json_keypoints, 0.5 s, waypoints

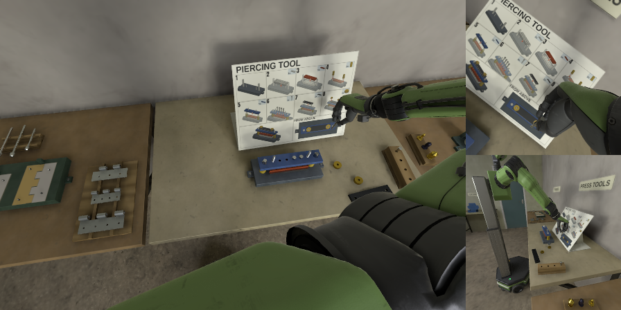R 433 -550 148, 6 0 -100, 99 -12 6, 5, tips 14 36 124, 24 55 125, 6 57 125, -10 41 62. Base. Camera 113 -26 732, 48 -19 -86, -37 -93 0
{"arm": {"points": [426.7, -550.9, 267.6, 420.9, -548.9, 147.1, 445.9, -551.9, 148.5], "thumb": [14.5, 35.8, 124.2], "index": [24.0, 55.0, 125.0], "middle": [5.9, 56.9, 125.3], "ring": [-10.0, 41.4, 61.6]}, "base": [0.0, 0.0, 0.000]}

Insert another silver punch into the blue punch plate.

{"arm": {"points": [408.2, -429.3, 273.8, 411.3, -439.8, 153.9, 430.6, -444.4, 156.4], "thumb": [15.0, 39.7, 122.8], "index": [23.5, 53.0, 124.2], "middle": [5.8, 55.6, 124.7], "ring": [-9.9, 41.0, 61.9]}, "base": [-0.1, 0.0, 0.000]}
